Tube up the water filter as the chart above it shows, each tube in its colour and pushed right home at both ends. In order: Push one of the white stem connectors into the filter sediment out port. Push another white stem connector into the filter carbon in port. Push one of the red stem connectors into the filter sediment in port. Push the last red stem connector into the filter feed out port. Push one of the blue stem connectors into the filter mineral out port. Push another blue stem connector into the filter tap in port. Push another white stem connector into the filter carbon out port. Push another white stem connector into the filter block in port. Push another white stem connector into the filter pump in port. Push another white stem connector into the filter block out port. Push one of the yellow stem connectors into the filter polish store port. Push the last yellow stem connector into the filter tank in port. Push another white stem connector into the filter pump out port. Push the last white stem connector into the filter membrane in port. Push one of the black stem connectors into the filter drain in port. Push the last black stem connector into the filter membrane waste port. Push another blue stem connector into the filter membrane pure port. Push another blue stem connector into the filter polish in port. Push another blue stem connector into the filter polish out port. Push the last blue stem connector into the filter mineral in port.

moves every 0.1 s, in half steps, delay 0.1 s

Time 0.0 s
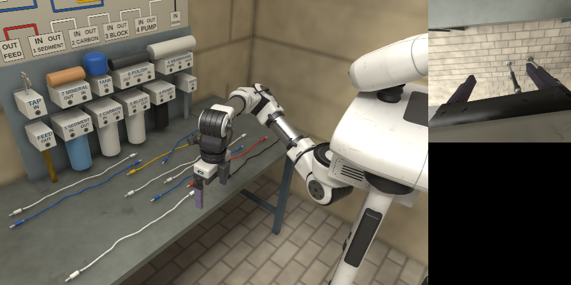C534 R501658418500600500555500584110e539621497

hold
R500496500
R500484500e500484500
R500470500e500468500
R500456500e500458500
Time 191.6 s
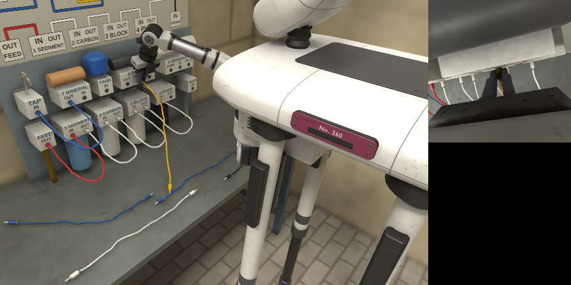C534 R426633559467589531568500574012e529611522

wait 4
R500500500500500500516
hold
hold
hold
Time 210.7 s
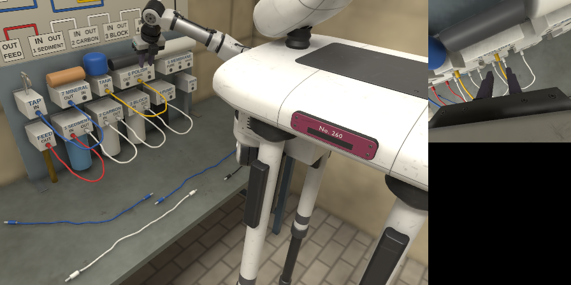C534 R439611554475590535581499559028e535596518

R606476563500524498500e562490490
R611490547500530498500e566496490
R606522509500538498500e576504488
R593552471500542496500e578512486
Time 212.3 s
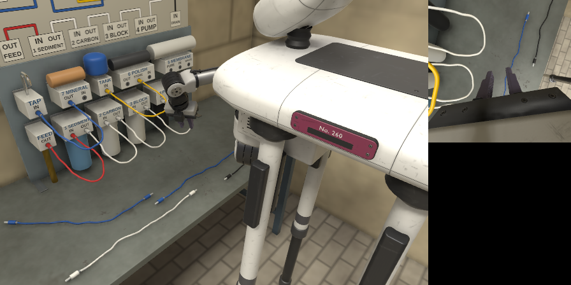C534 R477661511516590540596495474028e555600516

R511588406498530500500e430494512
R511588408498530498500e420502513
R511588414498528498500e419530517
R508588424498524500500e427554518
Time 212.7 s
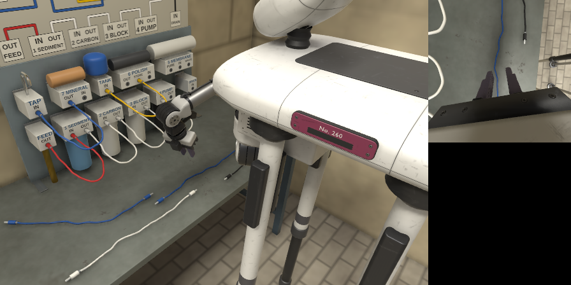C534 R480680492525590535589493454028e540601519

R508570450498516500500e452548512
R505550472498508500500
R502540484500504500500e488550510
R502540486500504500500e508608512
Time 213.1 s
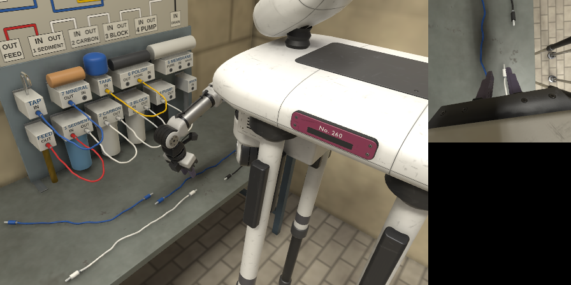C534 R482695482529590532583493445028e528614523

R502540488
R502536494e514592500
R502524498
R500512498500502502500
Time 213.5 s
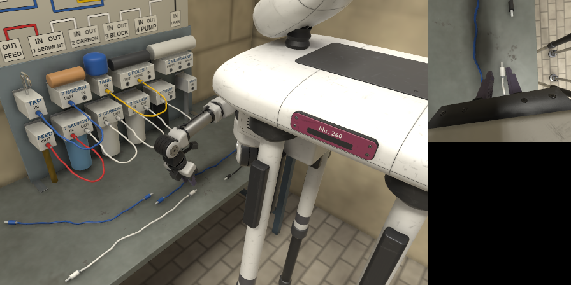C534 R482702480529591531583493444028e530633523

hold
R500500500500500500500
hold
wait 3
R500508498
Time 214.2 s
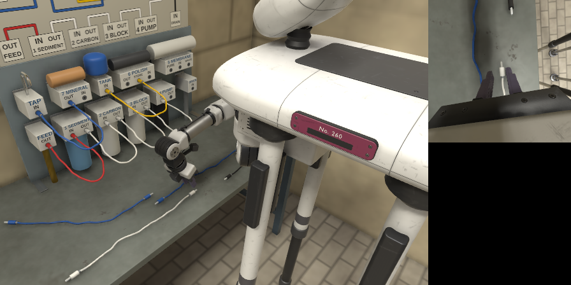C534 R482702480529591531582493444028e530633523

R502518498500498500500
R504534496500496498500
R506544496502496498500
R504544496
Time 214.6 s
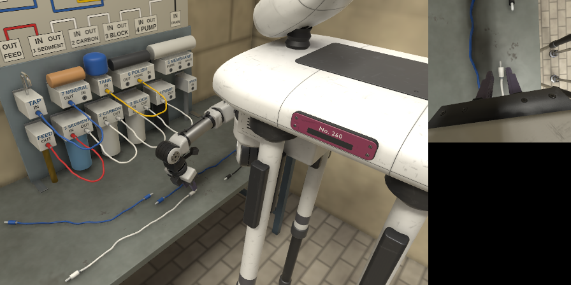C534 R483708480529590532583493445028e529635523

R502536498
R502524500
R500512500
R500506500
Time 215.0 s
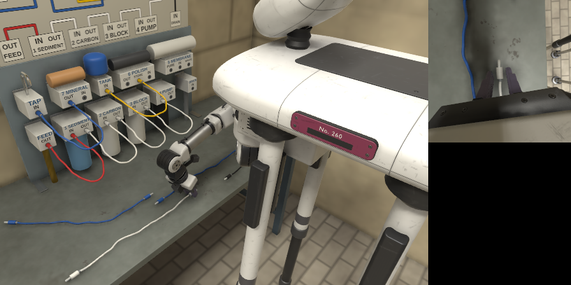C534 R483714479529590532583493445028e528639523

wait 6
R500506500498500500473
hold
hold
hold
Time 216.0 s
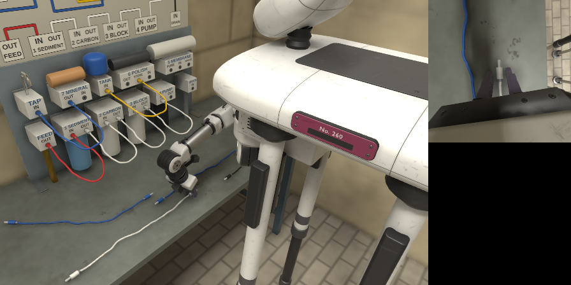C534 R483714479528590533584494445024e528639523

hold
hold
hold
R504504498
hold
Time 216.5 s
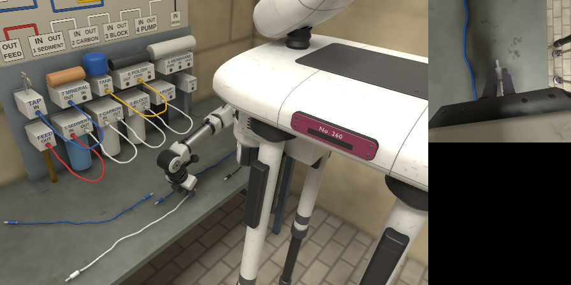C534 R483714479528590533584494445012e528639523

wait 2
R504490500
R504474502498498498500
R505448520500494498500e514440506
R511430540500488500500
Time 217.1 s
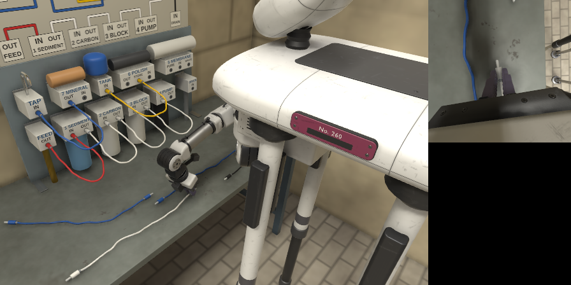C534 R483712480528590532584493446012e529638523

R520440577502478500500e572398498
R529466607502470502500e607410485
R532482623502466502500e621424474
R534490627502464502500e627454464
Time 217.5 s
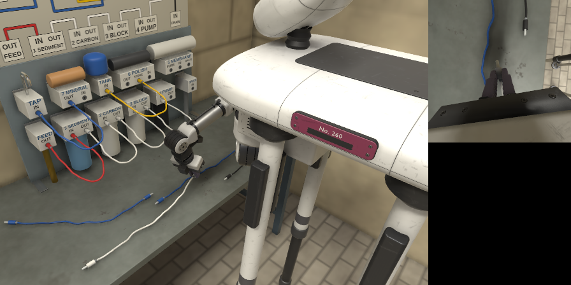C534 R488700498522590537592494462012e551616521

R534492629502464500500
R534494629502464502500
R534492627502462502500e586468453
R534492627502462502500e571470454
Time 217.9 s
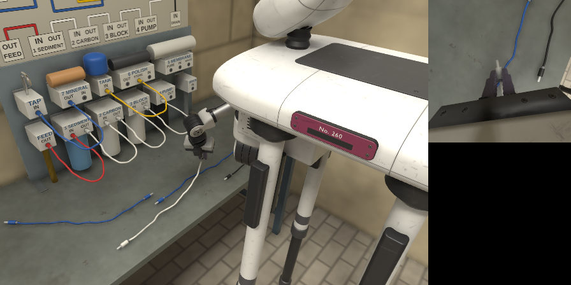C534 R494699521512590542598495483012e568611514

R530490627502462502500e557476460
R526486627502460502500e541482467
R520476627502458502500e529482475
R510466624500456504500e516486485
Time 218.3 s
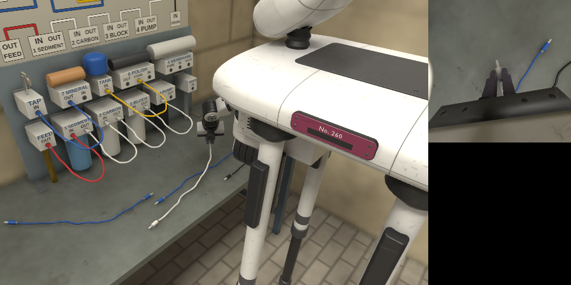C534 R500696548499590544599496511012e581605505

R492448616500452504500e502486494
R475430601502450504500e490488504
R450412570502452502500e480486509
R433402542502456502500e472488515
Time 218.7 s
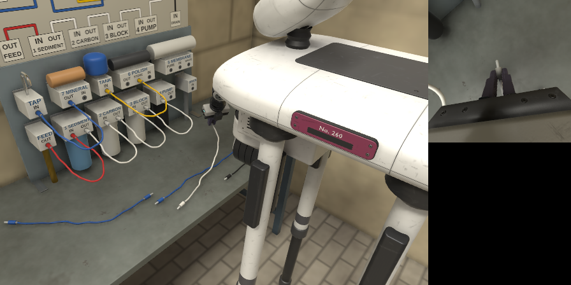C534 R499686573482589541590498544012e582602504

R421404526500460502500e463492521
R417414523500466502500e455498527
R415438531500474502500e441504534
R421464542500482500500
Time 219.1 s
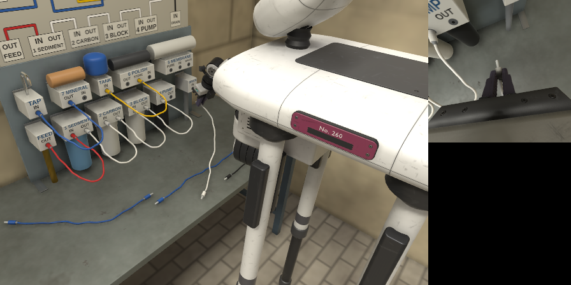C534 R483666580469589534574500568012e574600508

R441486538500490500500
R465500527
R486502514
hold
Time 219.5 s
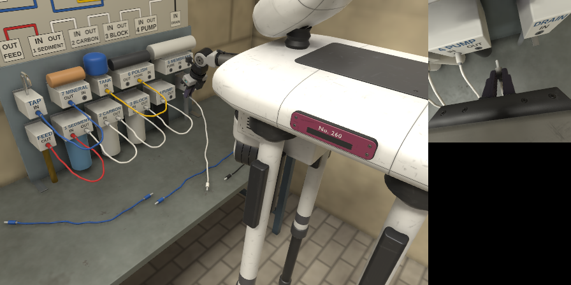C534 R471661588466589531567500574012e563603515

hold
hold
R500500500
hold
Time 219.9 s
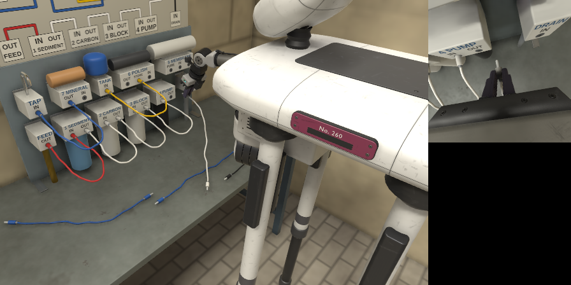C534 R470662588466589531568500574012e562604515

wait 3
R490502496
R480506493
R464510487e478496507
R454510485e470494509
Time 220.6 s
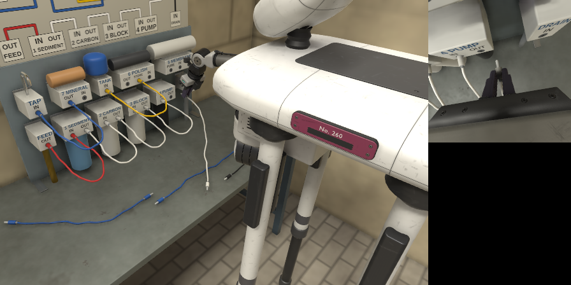C534 R468662587466589531568500574012e561604515

R458508487e474498507
R472508491e482502505
R482506499e486504506
R486506508e486506506
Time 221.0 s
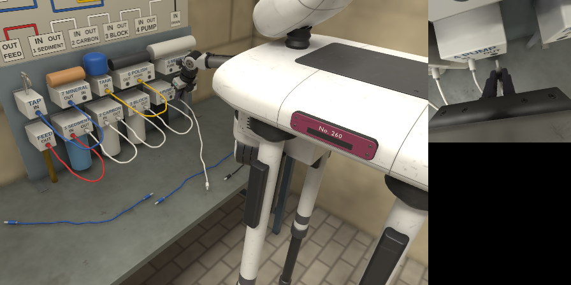C534 R460664585466589531568500574012e556603517

R488508512e486508506
R488510512e484508505
R488506512
R488502512
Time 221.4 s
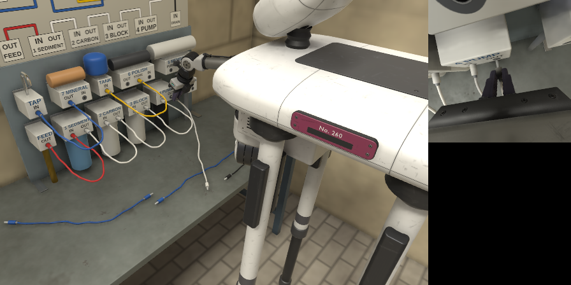C534 R457666587466589531568500574012e552605518

R492498508
R496498504
hold
hold
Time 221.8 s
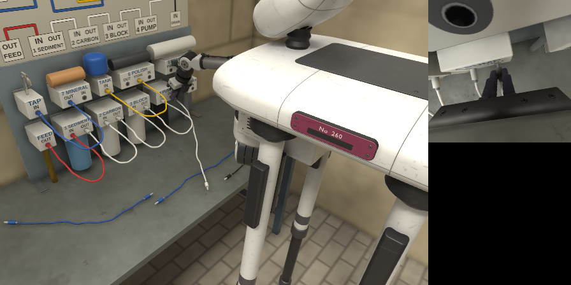C534 R456666588466589531568500574012e550606519

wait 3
R492500508
R486500514
R484500515
R481500517
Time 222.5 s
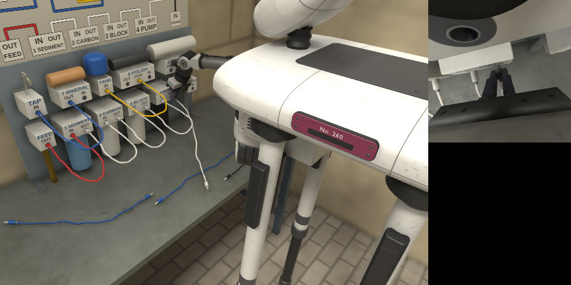C534 R454666589467589530568500574012e547607520

R484500515
R488502512
R494502506
R500502500
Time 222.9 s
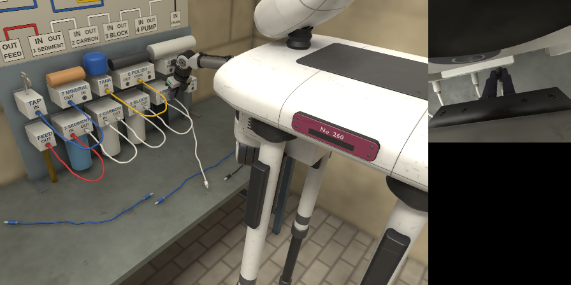C534 R454666590467590530568500574012e547607520

hold
R500502500
hold
hold
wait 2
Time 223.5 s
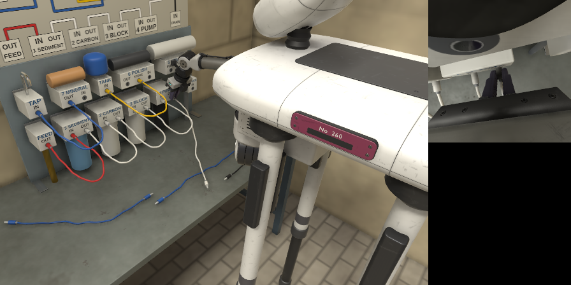C534 R454666590466589531568500574012e548607520

hold
R500502500500498500516
hold
R500502500500500500500
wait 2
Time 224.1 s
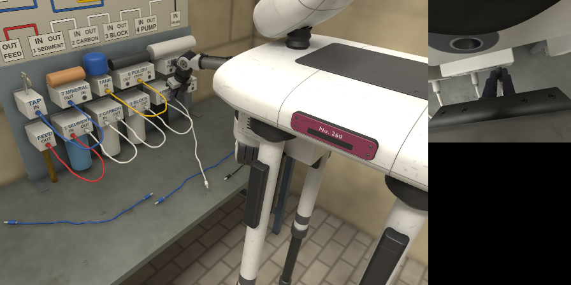C534 R454666590466589531567500574018e548607520

hold
R500498500
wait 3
R504492496
R510482488e514482492
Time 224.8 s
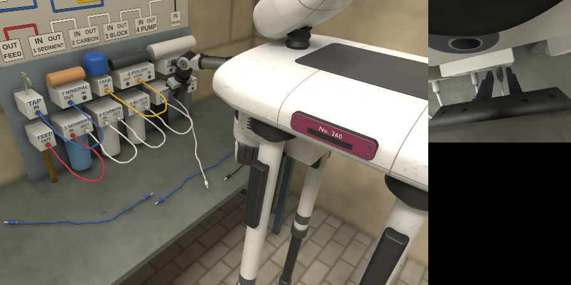C534 R454666590466589531567500574028e548607520

R523468471500492500500e534472485
R532462449500480500500e555476480
R532482421498456500500e569500480
R527512399498434498500e575530482
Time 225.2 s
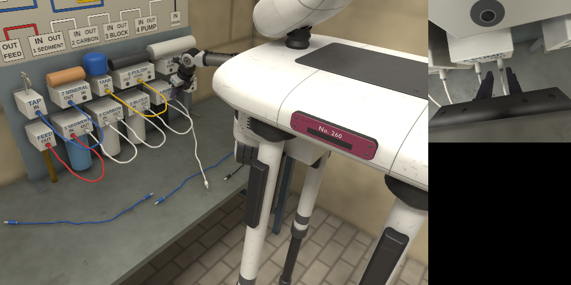C534 R458660584464589529562499578028e555603517

R523532389498422498500e571548484
R522536387498418498500e558554486
R522536385498416500500e544554489
R522536385498416500500e534552491
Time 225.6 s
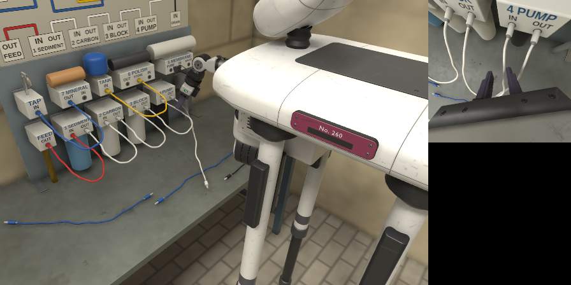C534 R464665561456589508515499599028e570610513

R522538385500416498500e522548495
R522538385500416498500e510542498
R522536385498416498500e506540500
R522536385498416498500e498536504
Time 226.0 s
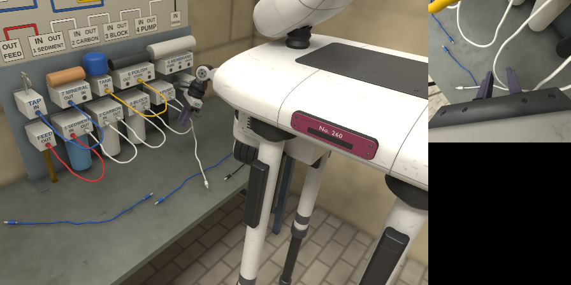C534 R469672537460590482457499590028e575620512

R522536385500416498500e492528506
R522540387500418498500e486524510
R521542389500418498500e480524511
R521546395500422500500
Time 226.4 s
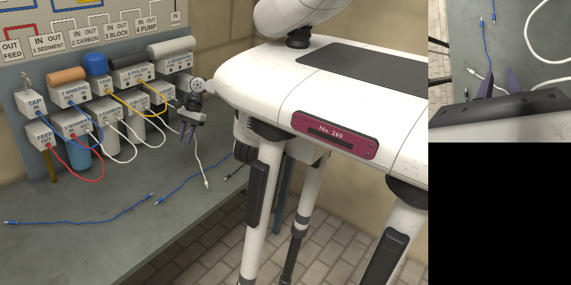C534 R474681510482590462410500543028e573627513

R517564414500438500500e476532511
R512574438500456500500e476530509
R507564466500476500500
R504544488
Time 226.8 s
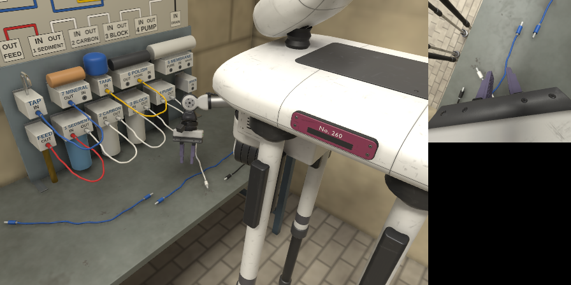C534 R477692495497591458400499505028e569632515

R500520498
R500506502500500500500
hold
R500500500
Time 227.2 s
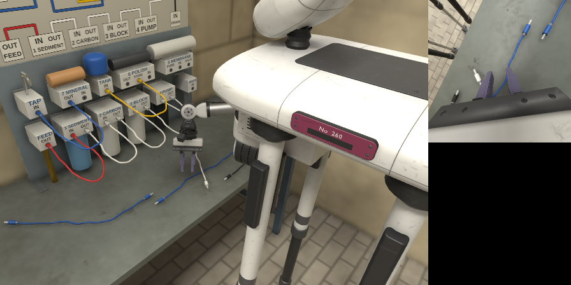C534 R478698493499591458400499501028e569635515

hold
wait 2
R508502500500496500500
R520508501500492500500
R538514501500486498500
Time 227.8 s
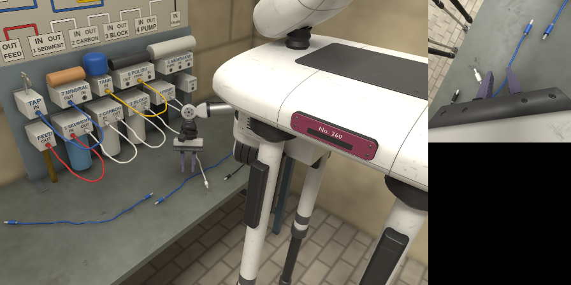C534 R479699494500591458400500499028e569636515

R554518504500482498500
R560522504498478500500
R560526502498478500500e535498481
R548534501500482500500
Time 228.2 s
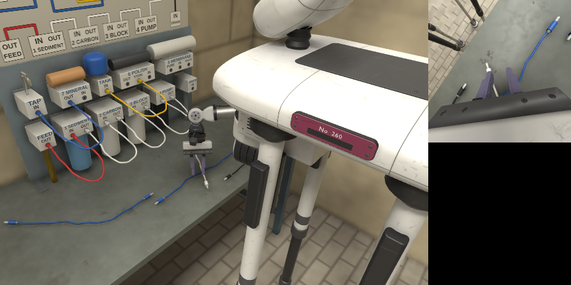C534 R490703494506590457401500485028e575637512

R534542501500488498500
R518546501
R506542500500498500500
R500528500
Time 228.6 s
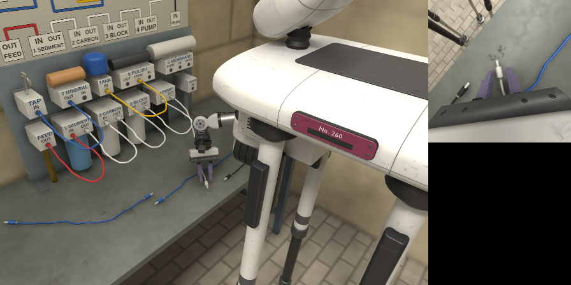C534 R496712494510590457402500478028e579639509

R500514500
R500506500
hold
hold
hold
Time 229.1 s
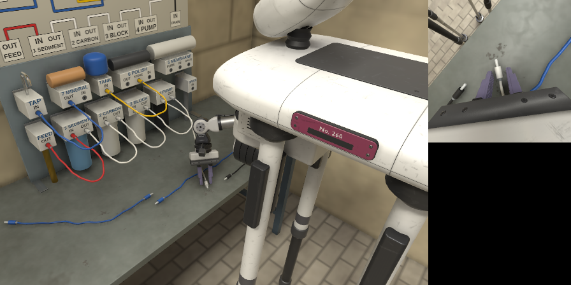C534 R496714494509590458402500478028e578641509

hold
hold
hold
R500504500500500498472
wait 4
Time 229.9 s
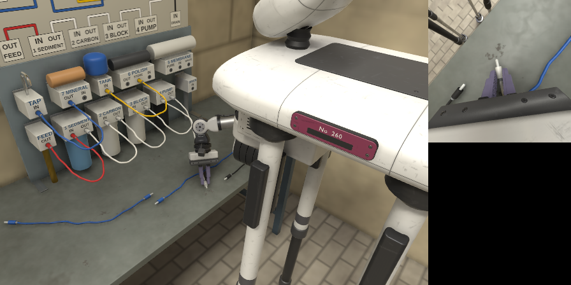C534 R496714494510590457402500478013e578641509

hold
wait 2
R502492500
R502476502
R500448508500506500500e512470498
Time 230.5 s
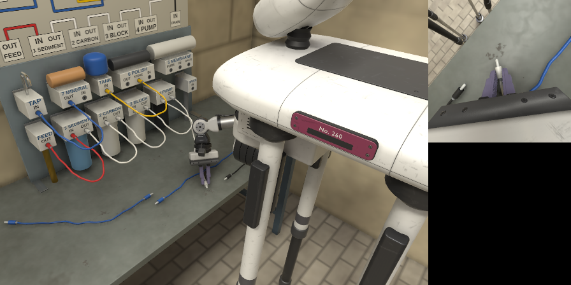C534 R496713495510590458402501478013e578640509

R497424522500516500500e516456497
R495414546500534500500e522456491
R490416570500550500500e524466487
R487422588498564500500e522466487
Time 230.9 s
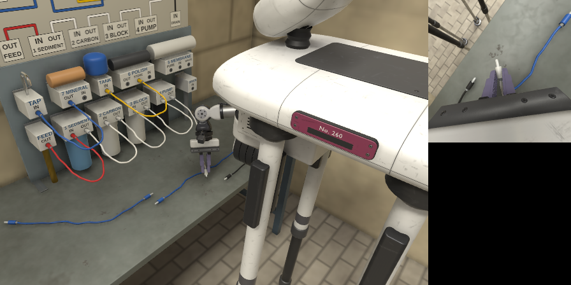C534 R496700499505590457400501490013e581633508

R487428600498572500500e518466489
R487430602500574500500
R485430604500574500500
R487432602500574500500e506464494
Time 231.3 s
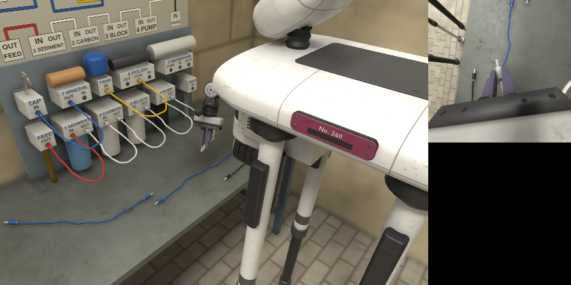C534 R493684519483590459408501540013e585626506

R487432602502574502500e504456494
R489430602502574500500e500456496
R489428602500574500500e492452500
R491426600500574500500e490450500
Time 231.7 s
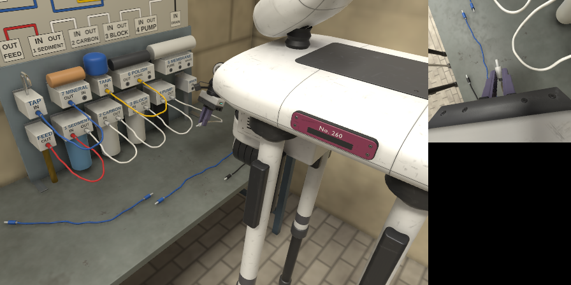C534 R490667544463590477448501585013e585615505

R493424600502574500500e486446500
R495424598502574500500e482440497
R499422596500574502500e476434497
R503420594500574502500e470432497
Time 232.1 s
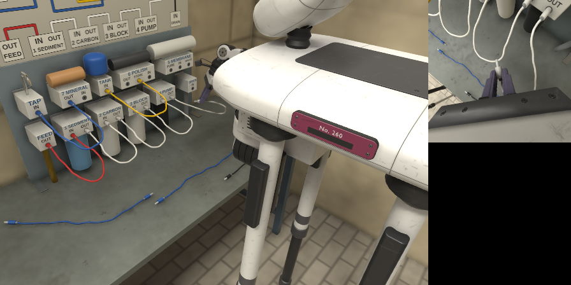C534 R488653562456590496493501600013e582606505

R505418592502574500500e466446503
R501422592502570500500e457478519
R493432592500564500500e443490528
R477456587500550500500
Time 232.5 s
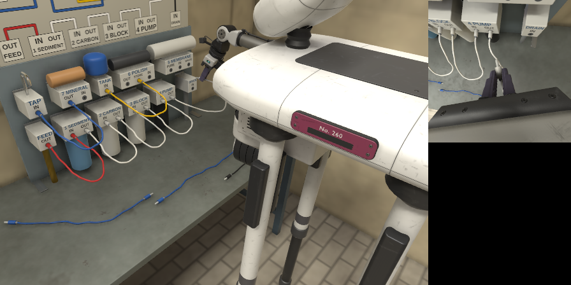C534 R488635582460590519545500590013e575596506

R464474577502534500500
R464494555502518498500
R475504531
R488506514500502500500
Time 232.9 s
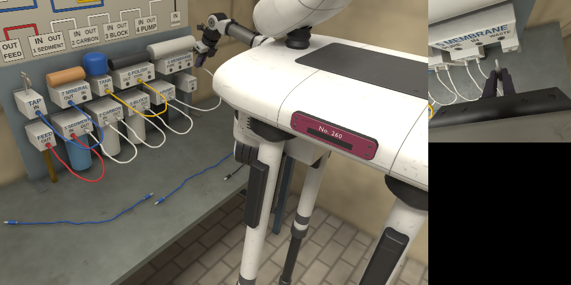C534 R482629598467590529567501574013e559595513

hold
hold
hold
hold
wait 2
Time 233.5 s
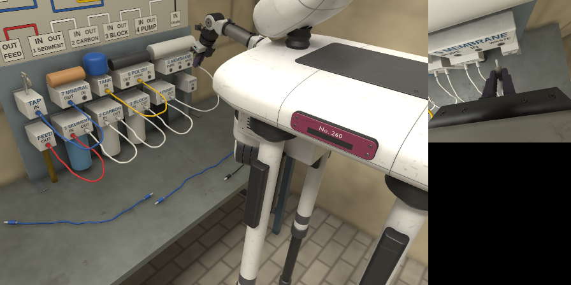C534 R481629600467589530568501574013e557596514

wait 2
R490502498
R478506493
R462510487e486492502
R455510483
R458508485502500498500
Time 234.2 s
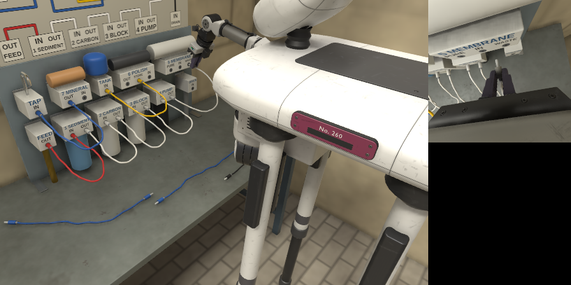C534 R477631598467589530568501574013e555595514

R472506491
R482506501
R486506508
R486510512
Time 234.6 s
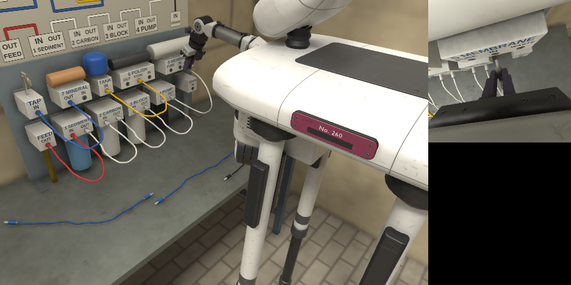C534 R470632596467589531568499574013e552595515

R488508512
R488504512
R490502512
R492502508
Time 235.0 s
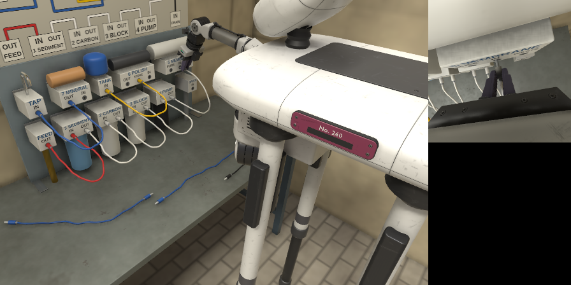C534 R467634599468590530568500574013e548597517

hold
hold
hold
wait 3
R492502508
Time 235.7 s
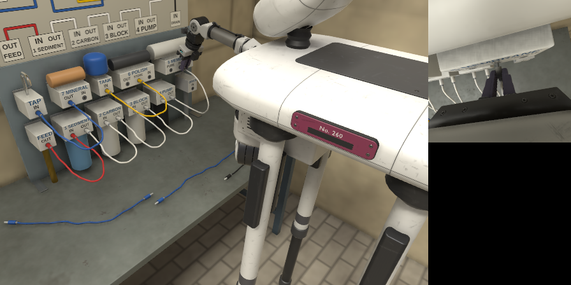C534 R466634600468590531568499574013e547597517

R486502514
R482502515
R482502515
R486502512
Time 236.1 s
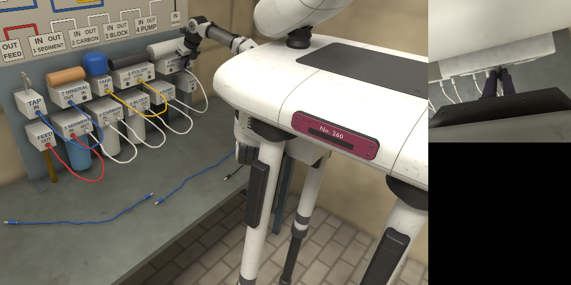C534 R465633601468590529568500574013e543598518

R488502512
R494502506
R500502502e514496496
R500502500e512494496
